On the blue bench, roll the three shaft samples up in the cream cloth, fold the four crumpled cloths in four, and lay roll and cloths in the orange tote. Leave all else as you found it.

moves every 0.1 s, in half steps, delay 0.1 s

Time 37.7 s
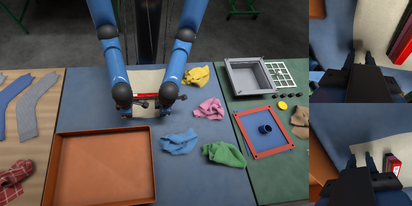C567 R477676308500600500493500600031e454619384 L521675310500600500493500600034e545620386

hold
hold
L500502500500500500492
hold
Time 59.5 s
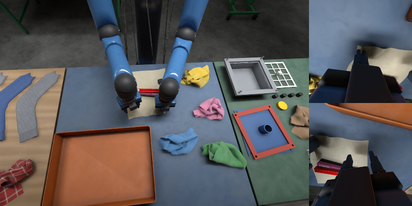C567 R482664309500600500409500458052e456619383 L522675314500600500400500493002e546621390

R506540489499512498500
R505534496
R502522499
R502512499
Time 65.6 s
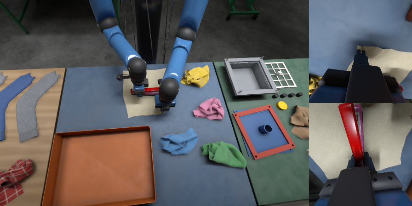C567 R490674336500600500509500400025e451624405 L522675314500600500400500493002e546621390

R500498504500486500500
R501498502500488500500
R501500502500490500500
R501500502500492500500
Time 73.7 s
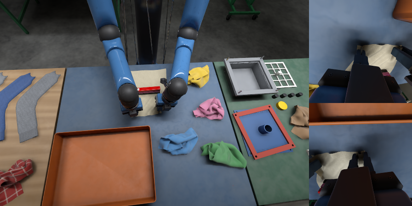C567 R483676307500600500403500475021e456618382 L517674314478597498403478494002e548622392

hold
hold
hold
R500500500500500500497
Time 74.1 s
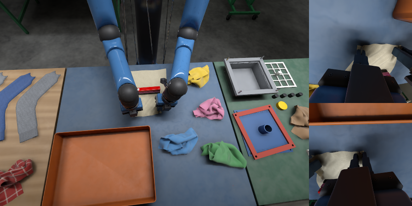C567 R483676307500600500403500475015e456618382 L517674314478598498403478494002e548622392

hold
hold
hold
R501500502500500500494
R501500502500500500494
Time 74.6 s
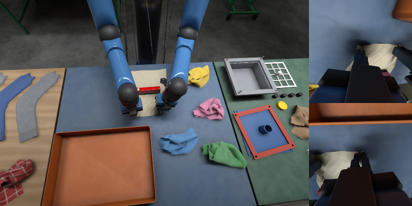C567 R483676307500600500403500475010e457618382 L517674314478598498403478494002e548622392

R500500500500500500495
R500500500500500500495
R500500500500500500495
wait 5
R498498501497500499500 L501496502498500501500
R499492503496500500500 L499492503494500500500
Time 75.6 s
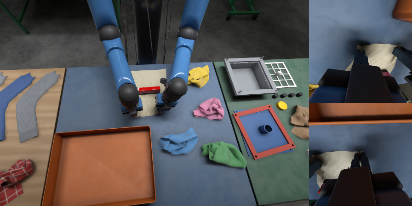C567 R483675307500600500403500475010e457618382 L517674314478597498403478494002e548622392

R500484504491500499500 L498488505491500499500
R500478506488500498500 L499482507487500499500
R499472509487500499500 L499476509482500499500
R498466512482500499500 L499472513480500497500
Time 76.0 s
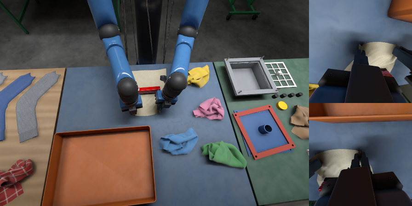C567 R483672308501600493403499475010e455620386 L517671315478597490403478495002e549623397

R497466514480500499500 L499470513480500497500
R498466516480500497500 L499472513480500499500
R500468515481500497500 L497472514480500497500
R498470516481500497500 L498474516481500497500
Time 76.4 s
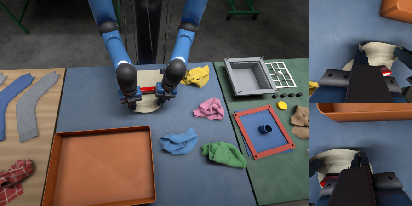C567 R483664311503598478403497476010e453622396 L516665318480595475402479499002e551624406

R497470520480500497500 L499476518481500497500
R496472523480500499500 L497478520480500499500
R497474525480500499500 L496478523480500499500
R498476527480500497500 L497480525480500497500
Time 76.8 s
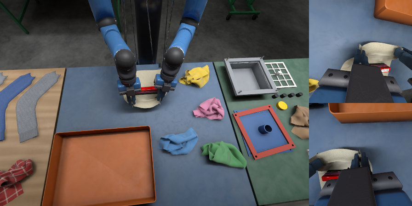C567 R482658315504593464403495476010e449624406 L516659322482590461402481501002e554625416

R497480529480500497500 L497484525480500497500
R497482529481500497500 L497486525482500499500
R497484529481500497500 L498486527482500499500
R497486531480500497500 L496488527480500497500
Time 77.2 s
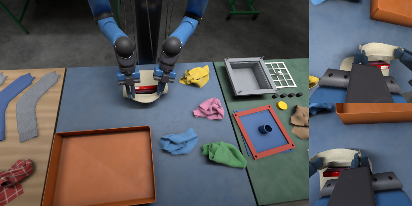C567 R481653322506587450403494477010e443625418 L515656327483584449402483504002e560623426

R496490532480500499500 L497492529480502497500
R496492534480500499500 L497494529482502499500
R496496534480500497500 L497498529480500497500
R496500532480500497500 L497500525478498498500
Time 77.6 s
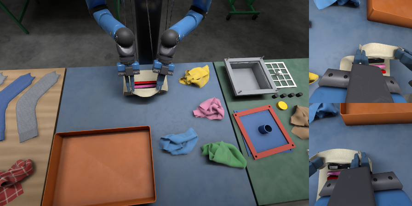C567 R481651329507578438403492479010e436623430 L514654334485576437401486507002e568621435

R496504532477500496500 L496504523478500498500
R496508532477500496500 L497506520480500497500
R495512530475500497500 L497508520480500497500
R498516527476500499500 L499510518478500498500
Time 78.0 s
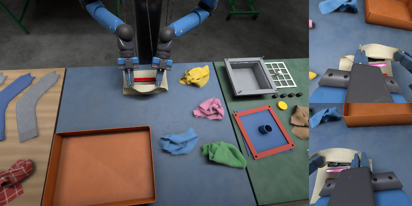C567 R479653337509564424402490481010e421617441 L514655339487563424401489508002e581617438

R497516520480500497500 L500512515480500497500
R498514516484500498500 L498510512484500498500
R500512511488498498500 L499506507488502498500
R500508506 L500504504
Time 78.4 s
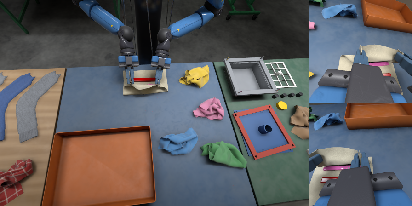C567 R479656340510555417402489482010e414615442 L513657342487554417401492510002e586615436

R500502504497500499500 L499502503498500501500
hold
R500500500
hold
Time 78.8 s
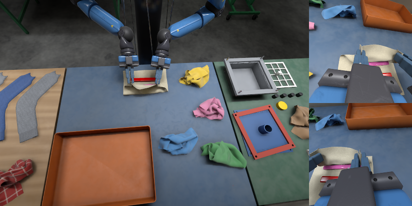C567 R479656341510553416402489481010e413614441 L513658342487553416401492510002e587615435

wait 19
R500500500501500502500
R500500496503500503500 L500500496504500499500
R501500487507500501500 L503498490508500499500
R502500478515502500500 L502498484514500503500
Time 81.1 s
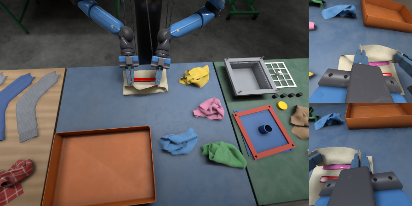C567 R479656341510554416402489481010e413614441 L513658342487553416401492510002e586615436

R503500471520502503500 L502498478520500503500
R504500462527500504500 L503498469527500502500
R504502455532500504500 L505496464532500504500
R505506453534500504500 L504502462534500504500
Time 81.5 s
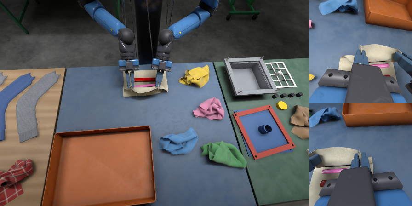C567 R480657334508566425402490481010e424618440 L514657337486565425401489508002e578618438

R506512455536500503500 L504508462534500504500
R506516457536500505500 L503516464534500504500
R507520458535500506500 L504520466535500506500
R505522459534500504500 L504522466534500504500
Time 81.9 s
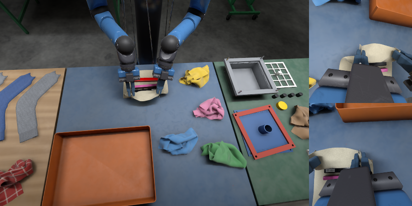C567 R481659324506583445403493478010e439624426 L515659329484581444401484505002e563622431

R503524460534500504500 L504522466534500504500
R504526462535500506500 L504526468536500503500
R505528464535500506500 L505528470536500503500
R504530466536500503500 L503530471534500504500
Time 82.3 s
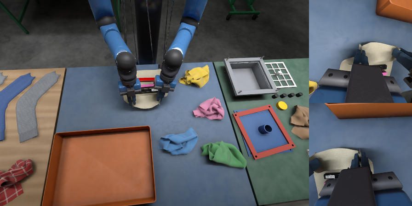C567 R482665316503595468403496476010e449624406 L516664321481592467402480500002e554625415

R503530469534500504500 L502530473532500504500
R503528475527500504500 L504526477529500503500
R503524481522500502500 L504522483523500504500
R502518488513500501500 L503518490516500502500
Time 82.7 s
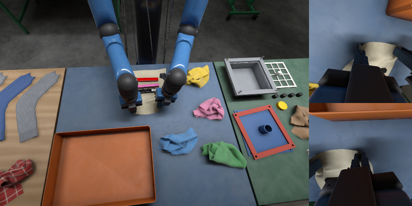C567 R483672308501600495403499476010e456619385 L517672315478597493403478495002e549623395

R500512496507500501500 L500514496509500501500
R500506500 L499506498
R500502500
hold
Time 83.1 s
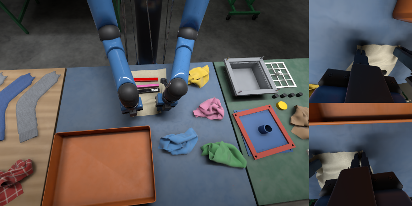C567 R483675307500600500403500476010e457618382 L517674314477597499403477494002e548622392

L500500500
hold
R500498500500500500535
hold
hold
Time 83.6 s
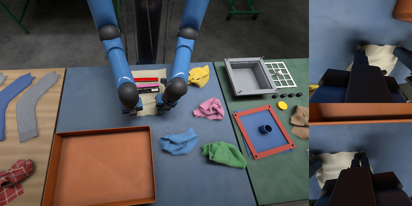C567 R483675307500600500403500476012e456618383 L517674314477597498403477494002e548622392

hold
hold
hold
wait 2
R500490500
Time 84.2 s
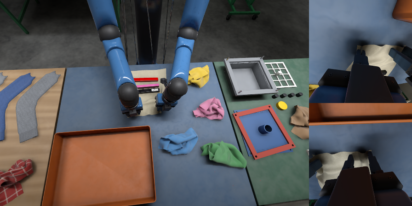C567 R483675307500600500403500476045e457618382 L517674314477597498403477494002e548622392

R498478501
R496462501
R495452504500496500500
R495452519500484500500
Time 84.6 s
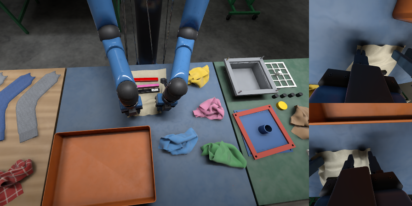C567 R482669307500600499403500475045e456618383 L517674314477597498403477494002e548622392

R494462535500472500497
R496478545500466500500
R498492548503462501500
R498498548503462501500
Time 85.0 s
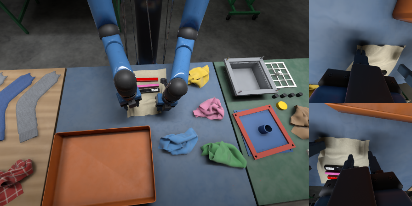C567 R482662313500600499409500459045e455620387 L517674314477597498403477494002e548622392

R497498546500462500496
R497498546500462500500
R497498546500462500500
R500498548500462500500
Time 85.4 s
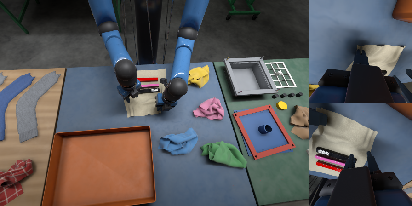C567 R481661324500600499425500434039e453623396 L517674314477597498403477494002e548622392

R500498548502462499497
R504500548502462499500
R510502548500464500500
R515502548501464502500
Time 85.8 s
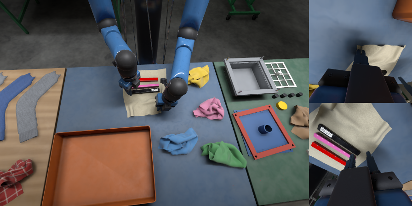C567 R481661334501600500447500415036e450624404 L517674314477597498403477494002e548622392

R519504548501462502500
R522506549500462500500
R522506549500462500500
R523506551502462499500
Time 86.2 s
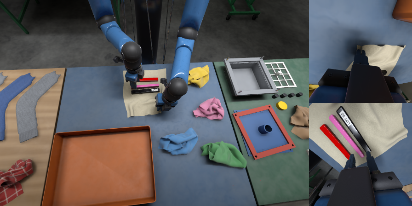C567 R485662345500600499474499404036e447625412 L517674314477597498403477494002e548622392

R524506549502464499500
R518514540500470500500
R514520529499478498500
R507522517501488497500
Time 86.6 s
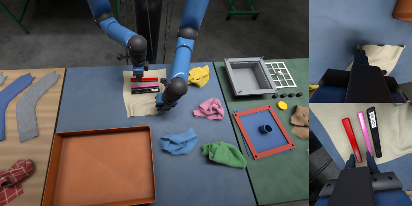C567 R490665356499600499502500400036e442625418 L517674314477597498403477494002e548622392

R502522506
R501514502500500500500
R500504500
hold
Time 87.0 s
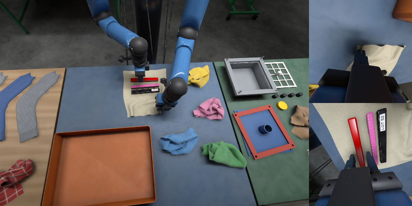C567 R491668357500600500506500400036e442624419 L517674314478597498403477494002e548622392

hold
R500502500
R500508500
R500522500
R500530500
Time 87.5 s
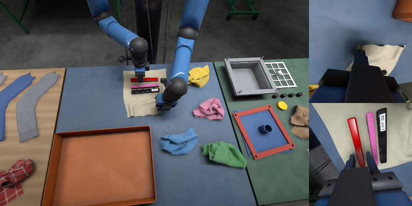C567 R491669357500600500505500400036e442624419 L517674314477597498403477494002e548622392

R500524500
R500514500
hold
hold
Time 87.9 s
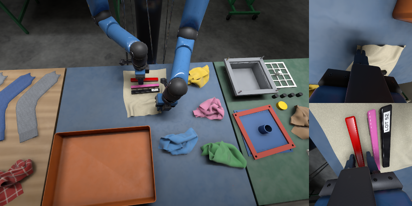C567 R491674357500600500505500400036e441624419 L517674314477597498403477494002e548622392

hold
R500500500500500500464
hold
hold
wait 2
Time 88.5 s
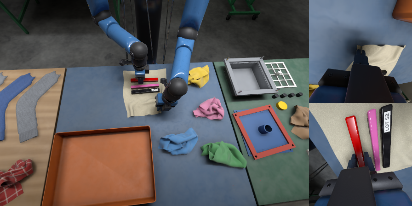C567 R491674357500600500505500400021e441624419 L517674314477597498403477494002e548622392

hold
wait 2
R501492502
R501482502
R500470500
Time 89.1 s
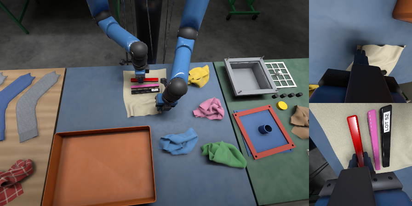C567 R491673357500600500505500400021e441624419 L517674314477597498403477494002e548622392

R500464496
R501466476500498500500
R502474452
R503486438501496502500
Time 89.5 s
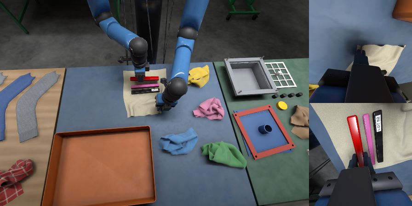C567 R491666354501600500506500400021e443625417 L517674314478597498403477494002e548622392

R504496434501494502500
R504500434
R504500434500496500500
R503506438
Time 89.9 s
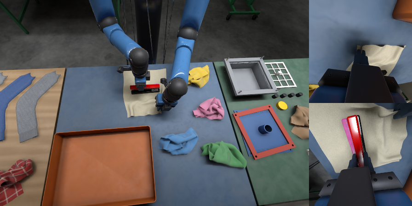C567 R492665339500600500509500400021e450624407 L517674314477597498403477494002e548622392

R502516445497496499500
R500530468
R500536489
R500530500
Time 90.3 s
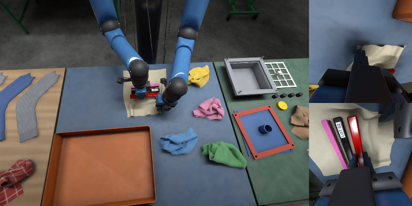C567 R492671329500600500512500401021e454623399 L517674314477597498403477494002e548622392

R501520502500500500500
hold
hold
hold
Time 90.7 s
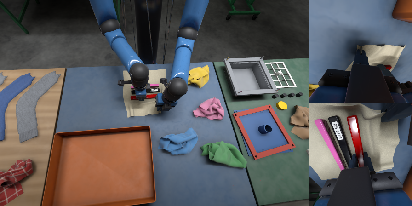C567 R492674330500600500512500401021e454623399 L517674314477597498403477494002e548622392

hold
R498500501500500500510
R500500500500500500509
hold
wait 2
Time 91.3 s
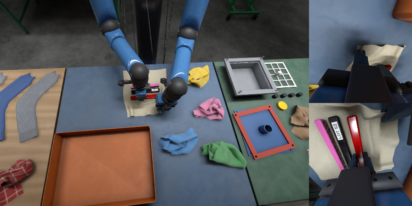C567 R492674330500600500512500401028e454623399 L517674314477597498403477494002e548622392

hold
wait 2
R499492503
R498480501
R497468499500502500500
